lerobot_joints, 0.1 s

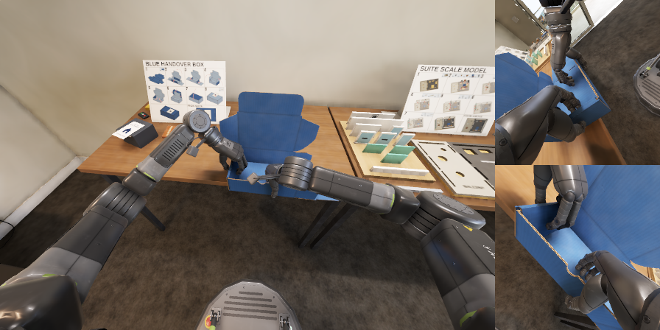R joints 67 32 -77 114 36 -82 67, 470 -57 818, -3 0 -100, 98 19 -3, 54, tips 15 13 124, 20 86 125, 4 78 125, -12 74 122, -28 75 109. L joints 60 24 -43 79 82 -89 -55, 518 88 847, 1 0 -100, 8 100 0, 17, tips 16 -32 123, 23 -65 124, 6 -64 124, -10 -42 60, -21 -40 55. Torso joints 239. Base. Head 4 43. Camera 118 6 1326, 67 5 -74, 6 -100 -1
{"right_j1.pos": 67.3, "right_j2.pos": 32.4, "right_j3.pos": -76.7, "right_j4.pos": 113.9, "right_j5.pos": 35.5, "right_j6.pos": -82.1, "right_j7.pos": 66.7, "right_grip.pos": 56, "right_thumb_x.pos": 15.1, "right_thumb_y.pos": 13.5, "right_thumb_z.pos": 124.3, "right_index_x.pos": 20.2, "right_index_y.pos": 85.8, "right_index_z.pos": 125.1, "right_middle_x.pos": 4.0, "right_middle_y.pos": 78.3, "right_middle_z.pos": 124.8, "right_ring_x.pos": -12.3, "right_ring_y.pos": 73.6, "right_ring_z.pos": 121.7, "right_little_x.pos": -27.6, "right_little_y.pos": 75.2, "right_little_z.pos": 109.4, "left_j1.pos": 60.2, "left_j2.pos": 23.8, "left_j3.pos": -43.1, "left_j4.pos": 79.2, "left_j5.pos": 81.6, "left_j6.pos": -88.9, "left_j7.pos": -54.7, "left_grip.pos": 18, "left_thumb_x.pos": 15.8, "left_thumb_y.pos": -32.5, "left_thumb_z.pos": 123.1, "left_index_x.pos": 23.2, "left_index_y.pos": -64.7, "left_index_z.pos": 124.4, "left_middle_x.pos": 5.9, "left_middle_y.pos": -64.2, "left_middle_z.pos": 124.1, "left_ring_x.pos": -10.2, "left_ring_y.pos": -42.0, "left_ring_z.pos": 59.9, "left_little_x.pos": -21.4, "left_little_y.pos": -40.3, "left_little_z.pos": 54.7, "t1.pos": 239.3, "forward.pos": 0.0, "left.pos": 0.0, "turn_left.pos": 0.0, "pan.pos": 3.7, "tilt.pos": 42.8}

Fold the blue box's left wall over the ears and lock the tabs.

{"right_j1.pos": 67.0, "right_j2.pos": 32.1, "right_j3.pos": -77.2, "right_j4.pos": 112.8, "right_j5.pos": 37.1, "right_j6.pos": -82.3, "right_j7.pos": 65.8, "right_grip.pos": 52, "right_thumb_x.pos": 15.1, "right_thumb_y.pos": 13.6, "right_thumb_z.pos": 124.3, "right_index_x.pos": 20.6, "right_index_y.pos": 76.9, "right_index_z.pos": 125.6, "right_middle_x.pos": 4.0, "right_middle_y.pos": 79.1, "right_middle_z.pos": 124.9, "right_ring_x.pos": -12.4, "right_ring_y.pos": 74.0, "right_ring_z.pos": 121.6, "right_little_x.pos": -27.5, "right_little_y.pos": 75.1, "right_little_z.pos": 109.4, "left_j1.pos": 60.1, "left_j2.pos": 23.8, "left_j3.pos": -42.8, "left_j4.pos": 78.6, "left_j5.pos": 82.3, "left_j6.pos": -88.9, "left_j7.pos": -55.5, "left_grip.pos": 0, "left_thumb_x.pos": 17.8, "left_thumb_y.pos": -50.5, "left_thumb_z.pos": 117.1, "left_index_x.pos": 22.2, "left_index_y.pos": -57.7, "left_index_z.pos": 122.4, "left_middle_x.pos": 5.9, "left_middle_y.pos": -56.2, "left_middle_z.pos": 122.1, "left_ring_x.pos": -10.5, "left_ring_y.pos": -41.5, "left_ring_z.pos": 60.0, "left_little_x.pos": -21.4, "left_little_y.pos": -40.3, "left_little_z.pos": 53.7, "t1.pos": 238.7, "forward.pos": 0.1, "left.pos": 0.0, "turn_left.pos": 0.0, "pan.pos": 3.7, "tilt.pos": 42.8}
